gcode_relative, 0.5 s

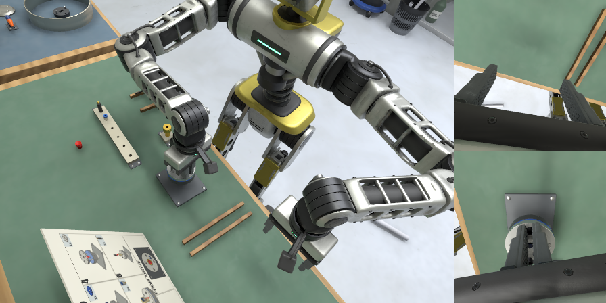R 417 34 101, 0 0 -100, 100 5 0, 9. L 422 331 173, 0 0 -100, -10 -100 0, 90. Base. Camera 699 308 756, -50 -31 -81, -67 73 14

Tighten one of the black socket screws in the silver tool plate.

T1 G91 G1 X-0.6 Y-0.1 Z0.0 A0.0 B0.0 C2.7 S23.5
